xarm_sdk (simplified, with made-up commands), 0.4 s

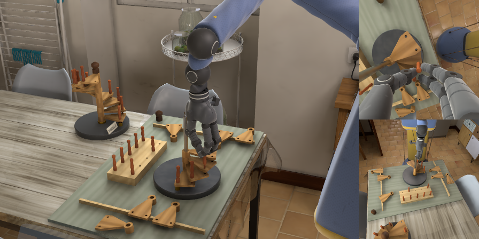R 606 4 932, -4 -2 -100, -98 18 4, 3, tips 0 -15 176, 15 13 178, -15 9 177. Base. Camera -166 1087 1735, 55 -69 -46, -79 -61 -3
arm.set_servo_cartesian([605.8, 3.9, 931.9, 177.9, -1.6, -100.5])
arm.set_gripper_position(17)
arm.move_thumb(0.0, -14.9, 176.3)
arm.move_index(15.2, 12.8, 177.8)
arm.move_middle(-15.2, 8.7, 176.8)
base.move(0.0, 0.0, 0.0)

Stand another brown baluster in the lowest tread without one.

arm.set_servo_cartesian([604.6, 4.1, 929.9, 177.9, -1.8, -100.5])
arm.set_gripper_position(0)
arm.move_thumb(0.0, -13.2, 175.8)
arm.move_index(15.2, 8.4, 176.0)
arm.move_middle(-15.2, 9.3, 176.8)
base.move(0.0, 0.1, 0.0)
